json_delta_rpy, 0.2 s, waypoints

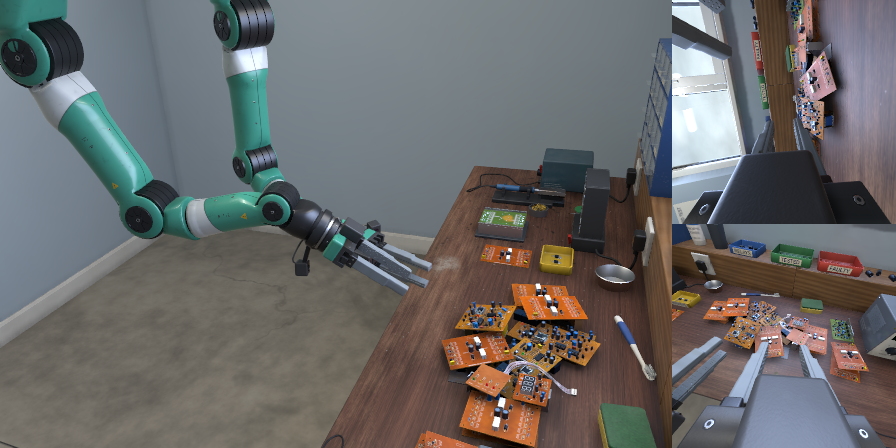R 474 131 191, 69 48 -54, 57 -82 0, 45. L 424 252 129, 95 26 -17, -17 -5 -98, 28. Base. Camera 1029 -512 700, -67 61 -43, 69 72 -5

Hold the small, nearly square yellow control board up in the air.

{"right": {"position": {"x": 0.0, "y": 0.0, "z": -28.0}}, "left": {"position": {"x": 0.0, "y": 0.0, "z": -27.0}}, "base": {"forward": 0.0, "left": 0.2, "turn_left": 0.0}}
